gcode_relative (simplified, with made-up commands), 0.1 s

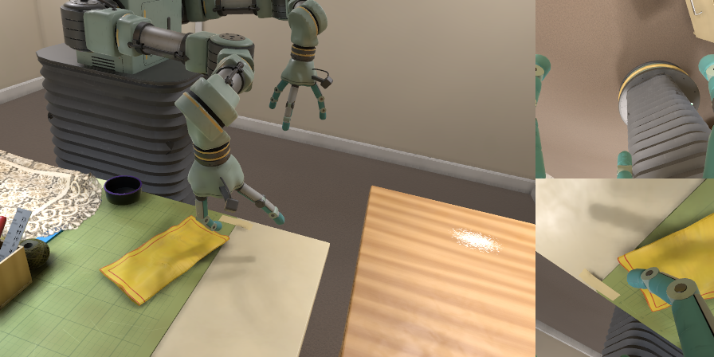R 497 -464 811, 7 19 -98, -98 -16 -10, 138, tips 0 -109 129, 10 6 147, -95 55 130. L 521 -34 877, 0 0 -100, 0 -100 0, 142, tips 0 82 147, 71 -41 147, -71 -41 147. Camera 719 -1047 1273, -21 84 -50, 95 30 10

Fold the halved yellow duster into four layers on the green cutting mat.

T1 G91 G1 X0.0 Y0.0 Z0.0 A0.0 B0.0 C0.0 S129.1
T1 M100 (thumb) 0.0 4.0 1.0
T1 M100 (index) -1.0 -1.0 -1.0
